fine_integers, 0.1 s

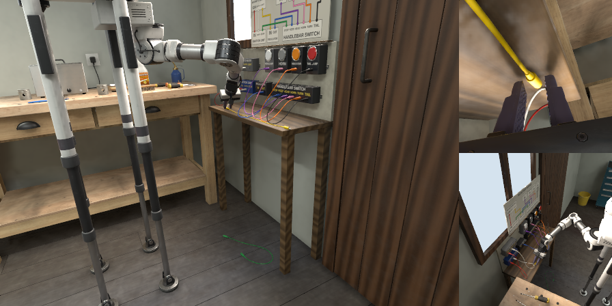R 683 134 782, 17 63 -76, -96 26 0, 24. Base. Camera -113 -1271 1061, 46 82 -33, 86 -50 -5
68312,13435,78179,-15285,20033,5629,2364,0,0,0

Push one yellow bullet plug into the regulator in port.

68362,13427,77600,-15272,20039,5615,2364,-7,-2,-4
